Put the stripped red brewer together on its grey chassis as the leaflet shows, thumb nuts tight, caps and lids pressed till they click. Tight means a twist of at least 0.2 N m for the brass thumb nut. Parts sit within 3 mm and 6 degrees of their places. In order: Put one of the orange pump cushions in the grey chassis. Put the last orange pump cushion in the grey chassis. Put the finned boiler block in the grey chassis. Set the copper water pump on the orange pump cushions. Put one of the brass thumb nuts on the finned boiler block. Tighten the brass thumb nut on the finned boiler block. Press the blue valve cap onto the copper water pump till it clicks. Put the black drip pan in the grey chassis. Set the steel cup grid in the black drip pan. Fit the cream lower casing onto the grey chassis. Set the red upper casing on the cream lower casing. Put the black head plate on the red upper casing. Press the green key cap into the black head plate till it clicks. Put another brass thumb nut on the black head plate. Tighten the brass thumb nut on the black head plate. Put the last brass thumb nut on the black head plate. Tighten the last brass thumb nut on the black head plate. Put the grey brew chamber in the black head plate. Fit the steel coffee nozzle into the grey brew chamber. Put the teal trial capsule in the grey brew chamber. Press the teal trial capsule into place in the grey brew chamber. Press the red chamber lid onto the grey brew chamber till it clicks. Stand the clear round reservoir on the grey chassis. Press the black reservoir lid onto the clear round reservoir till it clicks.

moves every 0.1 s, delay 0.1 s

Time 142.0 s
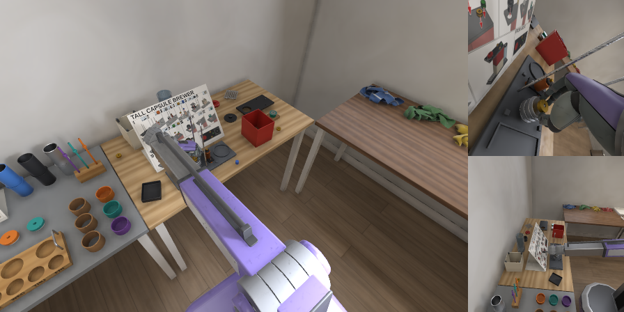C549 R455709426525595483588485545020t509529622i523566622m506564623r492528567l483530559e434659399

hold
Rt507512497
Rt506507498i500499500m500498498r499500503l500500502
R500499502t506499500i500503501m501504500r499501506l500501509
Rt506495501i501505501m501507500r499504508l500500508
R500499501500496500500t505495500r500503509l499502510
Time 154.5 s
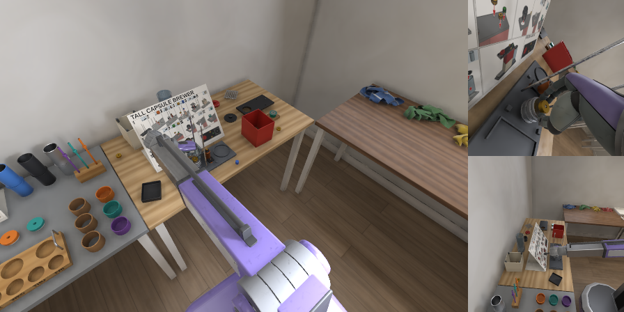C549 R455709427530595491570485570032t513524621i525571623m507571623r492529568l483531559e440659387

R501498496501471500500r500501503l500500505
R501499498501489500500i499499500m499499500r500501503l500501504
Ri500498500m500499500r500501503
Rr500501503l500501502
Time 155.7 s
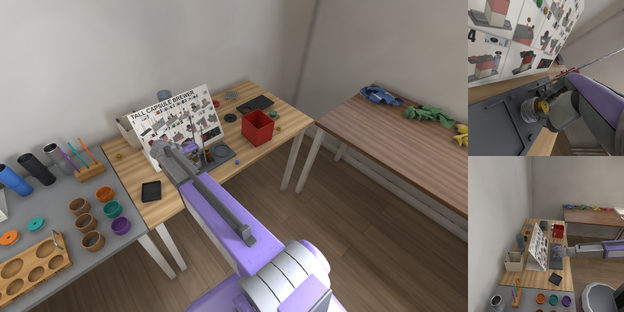C549 R455709426531595501543485589022t514528622i524565623m506566623r492531577l482532569e445658380

R501499500501501500500r500499496l501499496
R501499501501505500500t506538480i497482494m499479490r500499496l501500496
R501499501501508500500r500499496l501500496
R502499501500512500500m500480491r500499496l501500496
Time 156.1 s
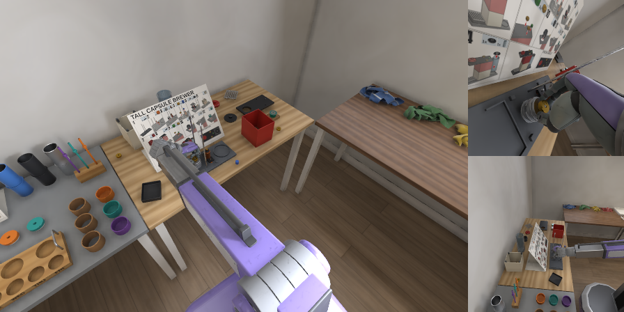C549 R455709426530595499548485586020t512529622i524563622m504565622r492530572l483531563e444658381

R502499500500515500500r500499496l501500496
R502498501501517500500r500499496l500500497
R502499500501518499500t510538480r500499496l500500497
R502499500500518499500t512537480i497484495m500480490r500500496
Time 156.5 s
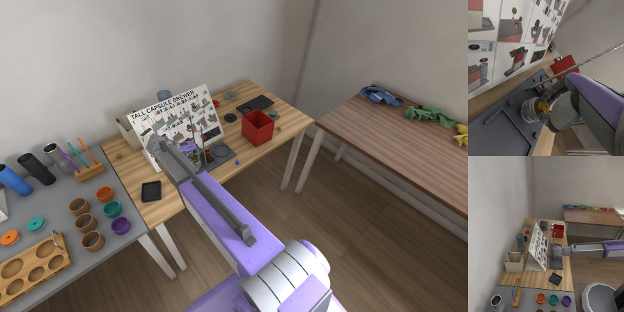C549 R455709427529595494565485575018t509530621i524561622m505565623r492528568l483531558e440658386

R502498500500517500500
R502499500500518500500
R502499500500517499500t515535481i496484494m502480490r500500497
R502499500500511499500
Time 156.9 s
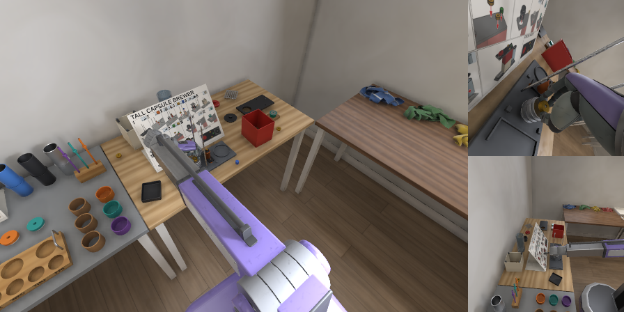C549 R455709427527595486583485554015t508532620i525561622m504564623r492528565l483531557e435659396

hold
Rt516535481m500479490
hold
Rt514528488i496488496m500484493
Rt505510497i498496499m500494498r500500499
Rt500499500i500501500m499500500r500500501
Rm500501500r499500500
R501498499r500500499
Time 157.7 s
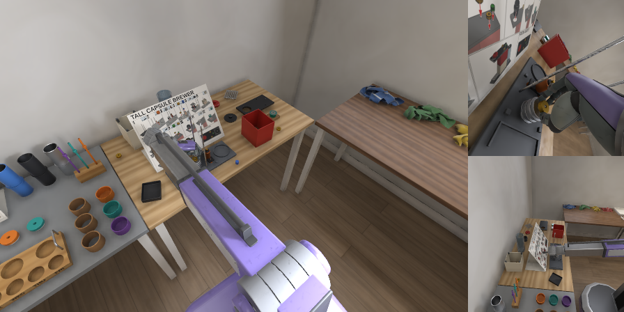C549 R455709427527595485584484551018t507530621i526562622m505566623r493528564l483531556e434659397

Rt501500500i500500499m500501500r500500499
R501497500t501498500i500502500m500503500
R501497500t503492500i500508501m500507500r500500503l500500503
R501494500t506488500i499514501m500509499l500500505
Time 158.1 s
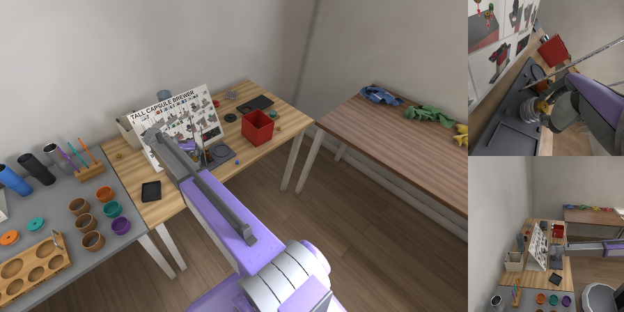C549 R455709427527595485585484551022t508529621i526564622m505568623r492528565l483531556e434659397

R501485499t505491501i498512501r499502507l499501510
R502473499500500501500t504496501i498506500m501503500r499501506l499500506
R503460500i499500500
R504452500500499501500t501501500r500501503l500500505
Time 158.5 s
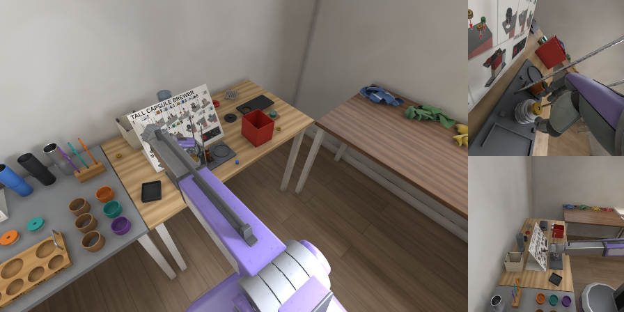C549 R455703427526595485585485551044t514518622i524578623m506576623r492529572l482531564e435653397

R505446500501498500500r500501503l500501506
R506444500501498500500r500501503l500502505
R507443500r500501502l501501502
R507443500500499501500l501501501
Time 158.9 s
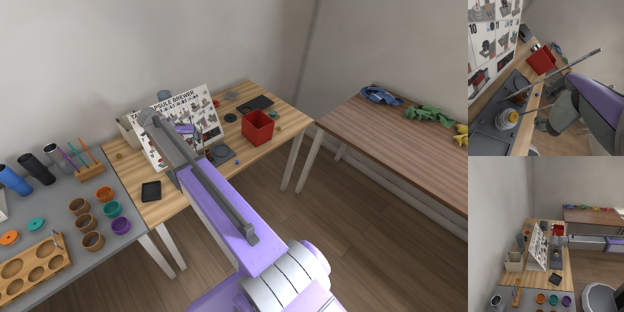C549 R457678427526596486584485553043t514519622i524576623m507576623r492531577l481532570e438629396

R508442500500498501500
R510444501501497501500
R517446501501495502500
R525450502502493503500
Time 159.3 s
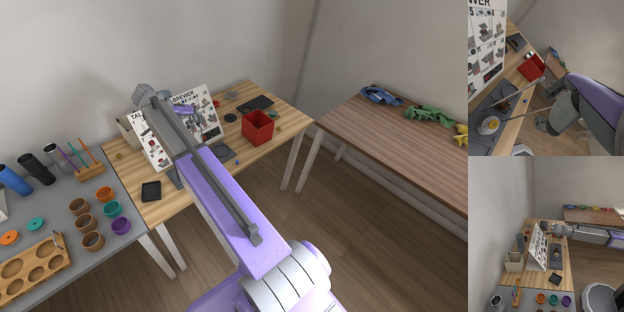C549 R459657427524596487582486555043t514519622i524576623m507576623r492531578l482532570e441613394

R535458503502490505500
R544469504502487506500
R548493504503485507500
R547517504503486507500
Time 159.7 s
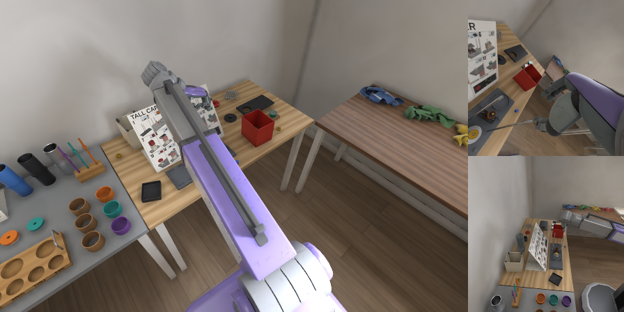C549 R475639429518598494573491568043t514519622i524576623m507576623r492531578l482532570e464597388

R542534504502487507500
R536543504502489506500
R532548504502490505500
R530548503501491505500
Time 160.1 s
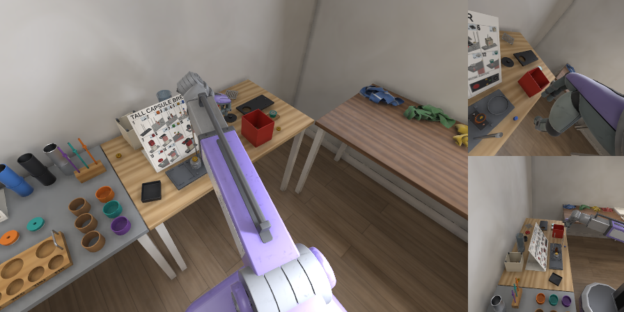C549 R490652431510599498561495579043t514519622i524576623m507576623r492531578l482532570e480606384

R529550503501492505500
R527551503501492504500
R521553502500494503500
R515556501500496503500
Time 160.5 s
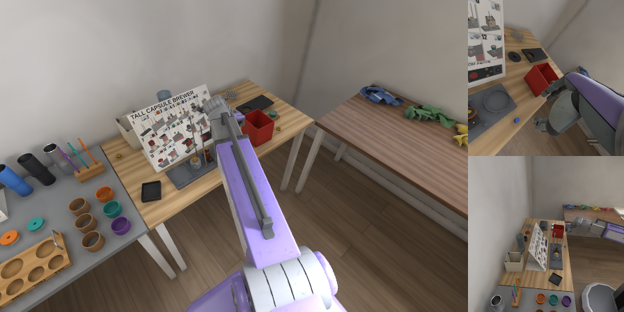C549 R501672433504600500551498586042t514519622i524576623m507576623r492531578l482532570e495623382

R509557501
R506556500501498501500
R504552500
R503549500500499501500
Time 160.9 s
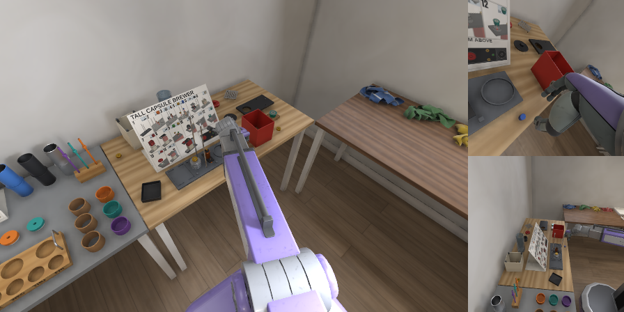C549 R506699433501600500546499589042t514519622i524576623m507576623r492531578l482532570e502647382

R502538500
R502528499
R501515499
hold
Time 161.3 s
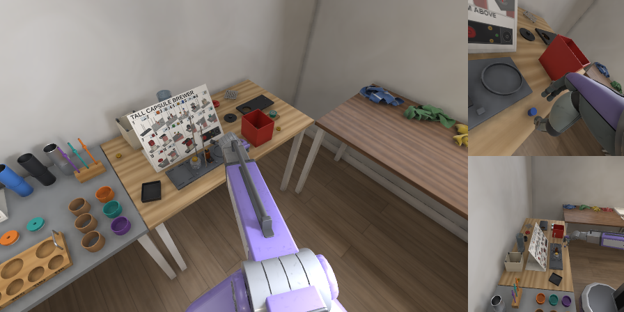C549 R507713433500600500546500589042t514519622i524576623m507576623r492531578l482532570e502656383

hold
hold
R499508499t501503500i500496500m500496500
R499517499t501507500i500493500m500493500
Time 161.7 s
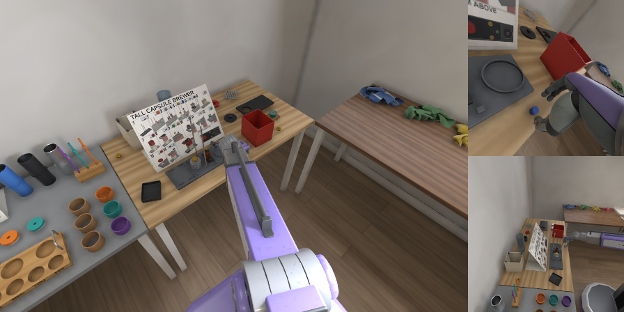C549 R507715433500600500546500589042t514519622i524576623m507576623r492531578l482532570e502657383

R499518499t500509500i500490500m500490500
R500514499t500511500i500490500m500489500
R500508500t500510500i500489499m500489500
R500505500t500510500i500494499m500494500
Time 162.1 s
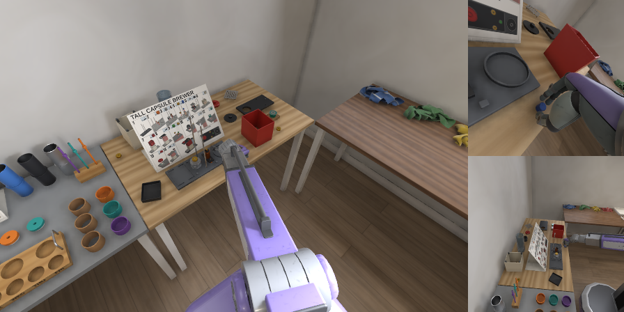C549 R506722433500600500546500589019t515530622i524564623m507564623r492531578l482532570e502663383

Rt500503500i499496499m500495500
Rt501505498m499496498
Rt502517492i498491498m499489495r500499496l501499497
Rt504529484i497485495m499484491l501499496
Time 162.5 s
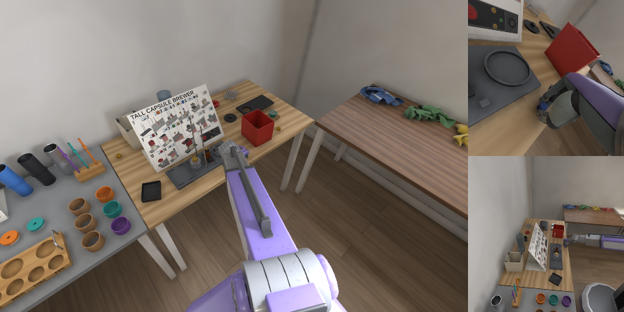C549 R506723433500600500546500589010t516534622i524560622m506559623r492531577l482532570e502664383

Rt504531483i497483494m499483491r500499496l502499496
Rt504531484i497482494m499481491r500499496l502500496
Rt502523489i498486495m499485493r500499496l502500496
Rt501520491i498486496m502489495r500499496l501499496
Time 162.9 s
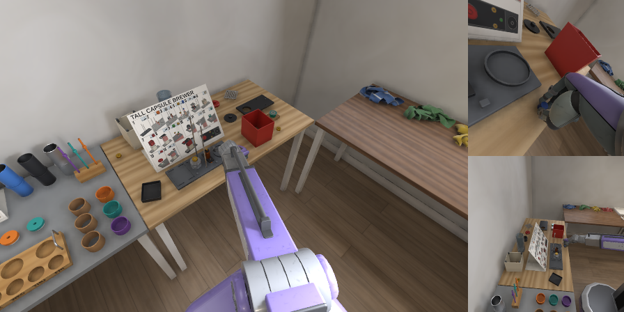C549 R506723433500600500546500589006t516536621i524560622m502555622r492530572l483531564e502664383

Rt501519492i498487496m503493496r500499496l501499496
Rt500517493i497488496r500499496l500499496
R500498500t500515494i498491497m501493496r500499496
R499489500500498500500t500513495i498493498m501494497r500499496l500501498
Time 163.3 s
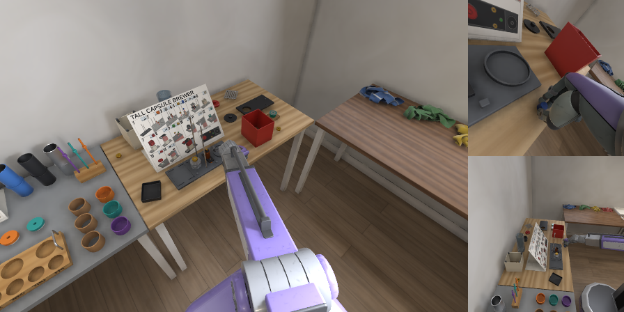C549 R506723433500600500546500589008t515535621i524559622m505557622r492529568l483530559e502664383

R497479500500496500500r500500496
R492476500500491500500t500513495l500501499
R486479501500485500500
R483482502500482500500t501516494i498491498m500492497r499501498
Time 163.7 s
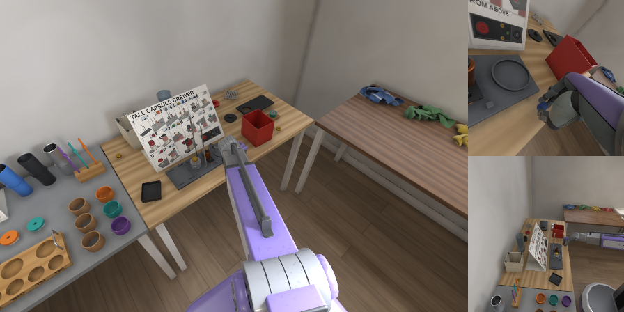C549 R503714433500600500534500594009t514535621i524559622m506558622r492528565l483531557e502657382

R482482502500481500500t502518492i498490497m500491496
R482482502500480501500t503521491i497489496m499489495
R482482502500480501500
R482483502500480501500
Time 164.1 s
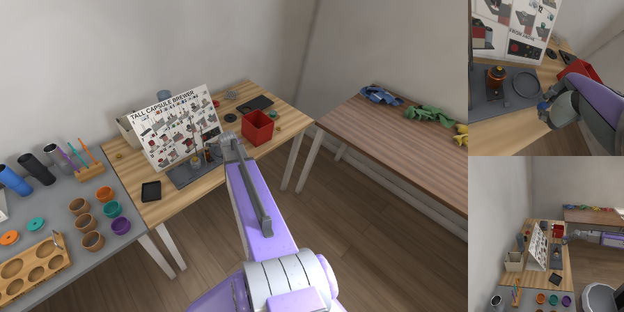C549 R496708434500600500509500600008t514536621i524559622m506558623r492529564l483531556e502652382

R481484502500481501500t504528486i497483494m500485492
R481483502500481501500t504529485i497482494m500484492
R482483502500480501500t504529484m499483491
R482483502500480501500t504530484
